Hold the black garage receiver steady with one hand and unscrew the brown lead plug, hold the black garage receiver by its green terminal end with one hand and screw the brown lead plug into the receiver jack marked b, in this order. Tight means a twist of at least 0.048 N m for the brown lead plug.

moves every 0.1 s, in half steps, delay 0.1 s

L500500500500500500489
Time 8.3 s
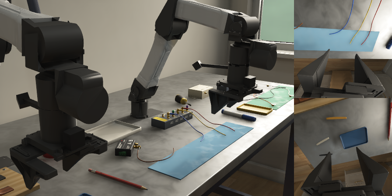C515 R458577396497600503567500575075 L556579507498600501566500575075

R506498505501494498500 L488496493497496500500
R516496516504482493500 L468490479490490502489
R524494525506472490500 L446484468485484503500
R529494534507466488500 L430478462481478505490
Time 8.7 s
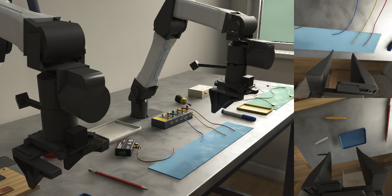C515 R459576398500600504561497579075 L553578504497600498563504577054

R532496543507460488500 L417476459479476506500
R535496548509456486497 L407476459477472509489
R537496552508450484500 L397480461476472514500
R536498554510448482500 L392482467477472518489
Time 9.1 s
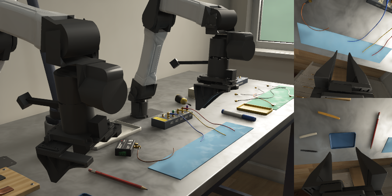C515 R466576405505599511538488592072 L537574496494598483549518585033

R536498559511444481500 L393486473480474520500
R537500565512440479500 L391490477481474523500
R540502570512438476500 L398494482482476524500
R539504572512438476500 L407496490484480523500
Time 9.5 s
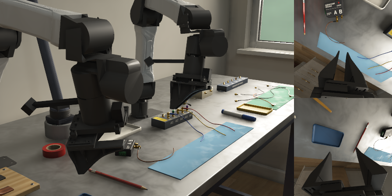C515 R473576417512597521500479598072 L516571491485594469530535589022

R540506577512436476500 L419498494488484521500
R536510582512436473497 L433500499492486519500
R533514585512436473500 L456500500494490513500
R529514587513438472500 L477500502
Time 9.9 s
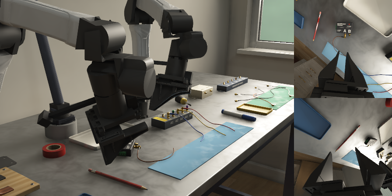C515 R480578431516593534458475587069 L502571490476589460515544589022

R527514586513440472500
R521514588513440472500
R516516587513442472500
R512516583513446472500
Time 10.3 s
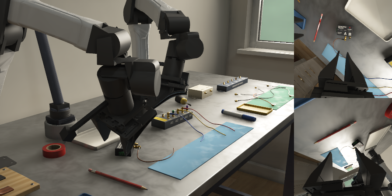C515 R485582447515586548424479561069 L501571490476588459514545588022

R507516579512450473500
R507514576513452475500
R503512571512458476500
R503510565511462478500
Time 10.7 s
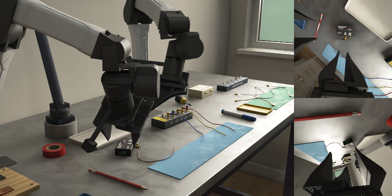C515 R487585462511580560406489532069 L501571490476588459514545588022

R500510560511466481500
R499508551510472482500
R499506536507480488500
hold
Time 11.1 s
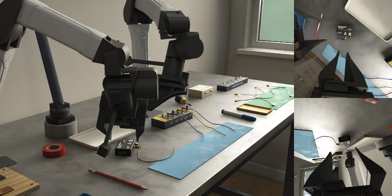C515 R487587472508574566401500512069 L501571490476588459514545588022

hold
R499500504
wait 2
R499502504501498498497
R497504510504500501500
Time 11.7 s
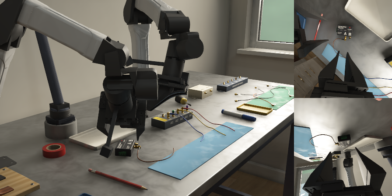C515 R487587473507574567400501510069 L501571490476588459514545588022

R495510519506502505500
R494520526509502505500
R494532529509502505497
R493540528509502505500
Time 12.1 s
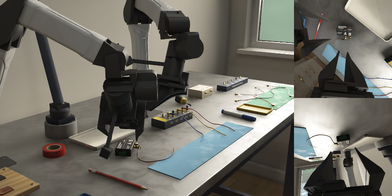C515 R486589476507572569401499510066 L501571490476588459514545588022

R495544525509502505500
R496542520509500505500
R496540515509500505500
R495532509
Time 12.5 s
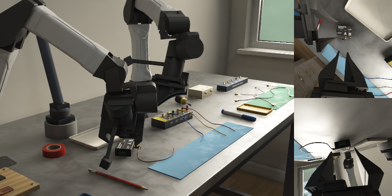C515 R486596480506568573401497511063 L501571490476588459514545588022

R494526508
hold
R497510503502500501500
hold
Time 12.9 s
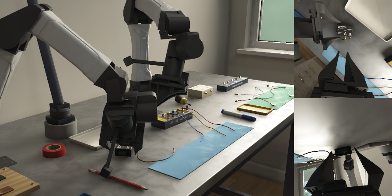C515 R485601481506567574401496511063 L501571490476588459514545588022

hold
hold
R495498503502500501487
R493492502502500501473
R493492502
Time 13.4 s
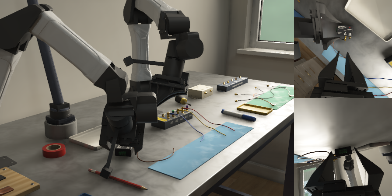C515 R486601481506567574401496511057 L501571490476588459514545588022

R493492505
hold
hold
hold
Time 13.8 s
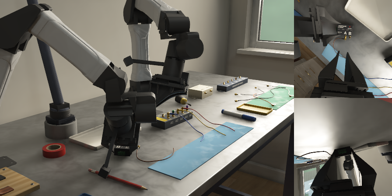C515 R485600481505567574401495511045 L501571490476588459514545588022

R502492501
R503486500495498491500
R507478501491494479500
R511468496486492467500
R511462496481488458500
R509458495476486451500
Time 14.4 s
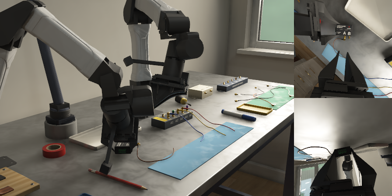C515 R486598480510570571401506509045 L501571490476588459514545588022

R509456495474484447500
R512458492474484444500 L494500495493504499500
R512460492475486445500 L489502491488508498500
R512464492479488451500 L485504487483510496500
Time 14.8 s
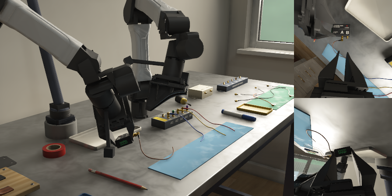C515 R487592479525575561406533498045 L501571490476588459514545588022

R512468495482490459500 L483504486480510496500
R510474498488492471500 L482504485478512495500
R507480501492494478500 L481504482478512495500
R506486502496496486500 L483504483481510495500
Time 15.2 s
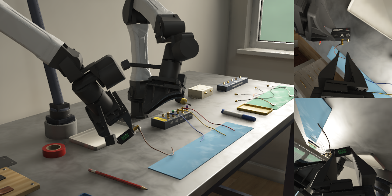C515 R488586477543574552420557484045 L498572488475583450521555581022

L485504487484508497500
L490502494
L494500498
hold
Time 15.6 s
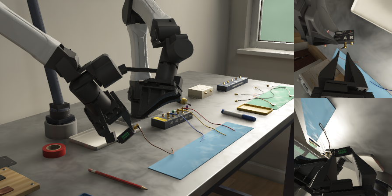C515 R488586477545573551422560482045 L495572485474578443526562574022

hold
hold
L488518498498504506500
L481534497497506513500
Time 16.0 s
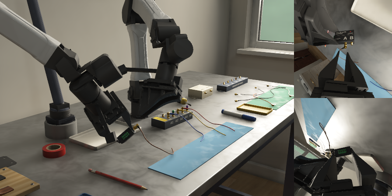C515 R488586477545573551422560482045 L495572485474578443526562574022

L478542492492510509500
L480534486486514501500
L489520485472520493500
L495510491461528488495
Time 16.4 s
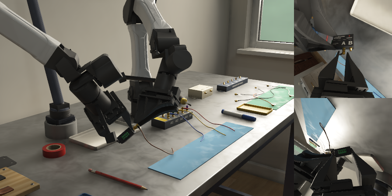C515 R488586477545573551422560482045 L492578483468574441527567569022

L494508495453534484500
L494504498450536485500
L496500499465526489500
hold
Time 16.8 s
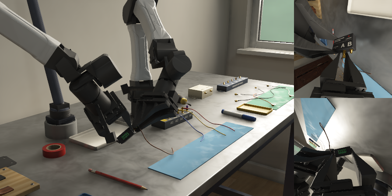C515 R488586477545573551422560482045 L491580482461559429545579541017

hold
hold
hold
L501500508502502501497
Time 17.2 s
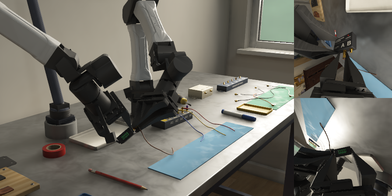C515 R488586477545573551422560482045 L491580482459555427549581534017

L500500516503502503500
L500500513505498504496
L500498503507494504500
L500500500517488504497
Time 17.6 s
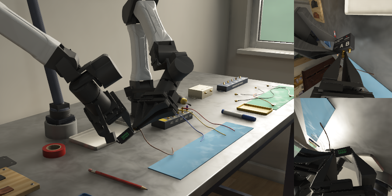C515 R488586477545573551422560482045 L491580483458556429547580536009

L500502500532478509500
L502504501557458516500
L502504501582442524500
L502504504595432527500
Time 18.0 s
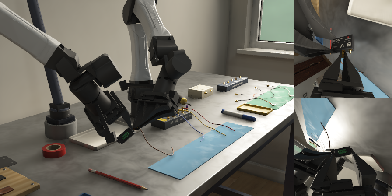C515 R488586477545573552422560482045 L491580483466570438533571562008

L501502506596430528500
L501500508589436525500
L498500509579444521500
L497498510567454520500
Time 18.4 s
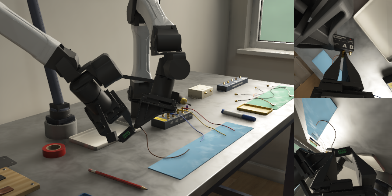C515 R489585477545572552423561483045 L492581483471592473488524596008

L495496509554464517500
L495494506532480511500
L495494506516492506500
R498496499
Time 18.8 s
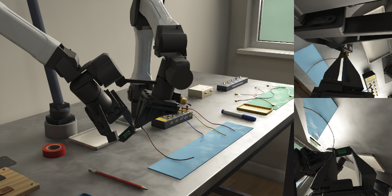C515 R489585477546572553423562483045 L492582483467594494466494594008

hold
hold
L493496505502502504506
hold
hold
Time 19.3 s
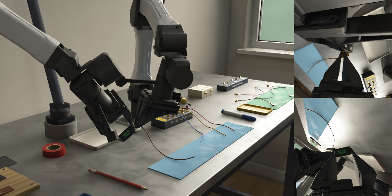C515 R489585477546572553423562483045 L492581483467594494465493594012

L495496506
L496496505496506499500
L499496502462524489500
L504496501426546480500
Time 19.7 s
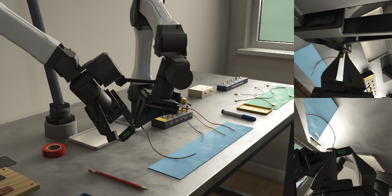C515 R489585477546572553423562483045 L492581484467594495467494594014

L502492504405564473500
L500490503401574469500
L499494504399576468500
L499496504401578469500
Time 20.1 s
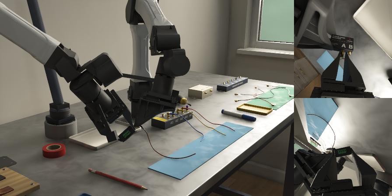C515 R489585477546572553423562483045 L492580483472588461498540591014

L499496504401578469500
L499496502402576470500
L497498503410568474500
L497498503424554478500
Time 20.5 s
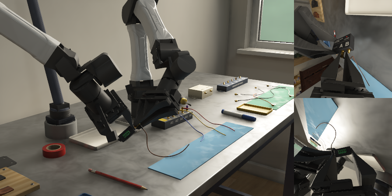C515 R489585477546572552423562483045 L492579484455552428550582528014

L500498503453534487500
L500500503
L499502502496504499500
L500500500
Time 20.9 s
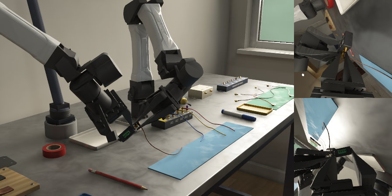C515 R489585477546572552423562483045 L492579484440532426560578485014

hold
hold
L499500502491506498497
L500500500487508497500
L500498500504496501497
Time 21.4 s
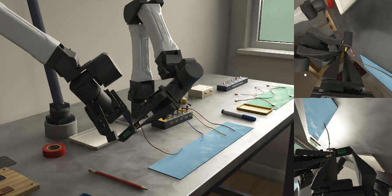C515 R489585477546572552423562483045 L492579484439530427561577481011

L500496500532476509500
L503502497564450517500
L503506497589432525500
L503510500601422529497
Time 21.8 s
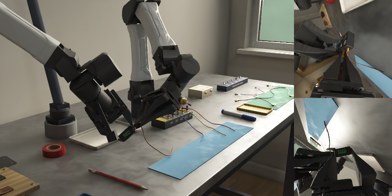C515 R489585477546572552423562483045 L492578484451545425556582513008

L502514501604420532506
L501514506604420532500
L499514507607420535500
L499512507607420535500
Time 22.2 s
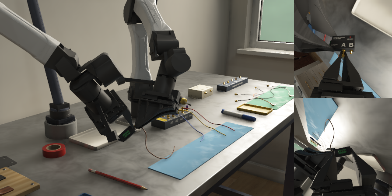C515 R489585477546572553423562483045 L493580483472581448513557581008

L498512506602422534500
L496506505582438527500
L495502503554460519510
L496498502528480510506
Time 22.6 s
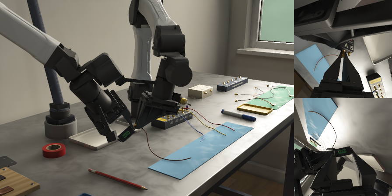C515 R489585477546572552423561483045 L493582483469594488466500594009

L498496499505496504500
L498494499465528489500
L499494502428556477500
L501490506404574469500
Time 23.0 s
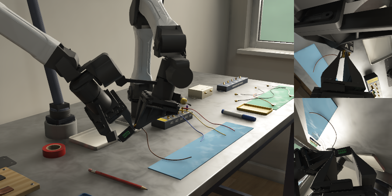C515 R489585477545572552423561483045 L492582483469594484471507595014

L497490503400578466500
L497492503398580466500
L499494504400578466500
L501494506401578469500
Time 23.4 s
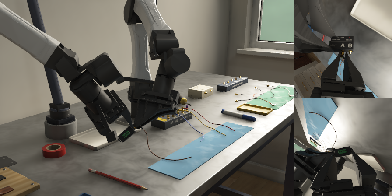C515 R489585477545572552423561483045 L492580484469575442525566571014

L501496506402576470500
L499496504412568474500
L499496504424556478500
L499498504452536486500
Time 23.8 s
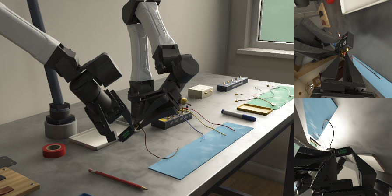C515 R489585477546572552423561483045 L492579484447541426558581503014

L500500503478516495500
hold
L499502502
hold
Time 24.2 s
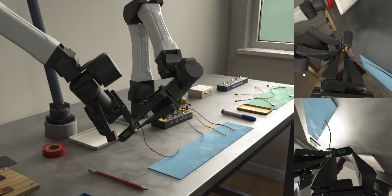C515 R489585477546572552423561483045 L492579485440532426561578484014

hold
L500502503493506499497
L499502504490508497500
L499500502504496501497
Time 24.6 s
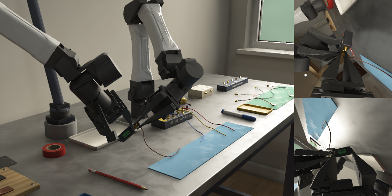C515 R489585477545572552423561483045 L492579485439530427561577481011

L498500499530476507500
L501504496564450517497
L503506497587432523500
L501512498601420529500
